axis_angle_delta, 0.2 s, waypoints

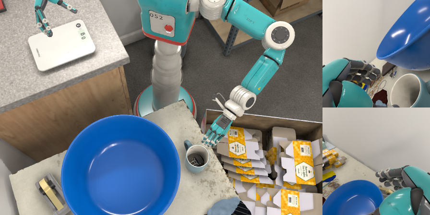R 369 -146 1263, 27 80 -54, 93 -36 -8, 63, tips 10 -8 81, 14 69 82, 3 70 83, -8 70 80, -19 69 68. L 388 262 903, 40 -22 -89, -85 26 -45, 44, tips 10 -4 82, 14 -58 83, 3 -58 83, -8 -58 80, -18 -59 72. Camera 730 217 1796, -40 -13 -91, -33 94 1

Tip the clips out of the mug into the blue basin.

right position: 0.0 0.0 0.0; rotation: 0.53 -0.78 0.33 0.1
left position: 0.0 -0.6 -2.4; rotation: 0.78 -0.13 -0.61 6.1; gripper: 4.4; thumb: 0.0 0.0 0.0; index: 0.0 0.0 0.0; middle: 0.0 0.0 0.0; ring: 0.0 0.0 0.0; little: 0.1 -0.1 -0.1
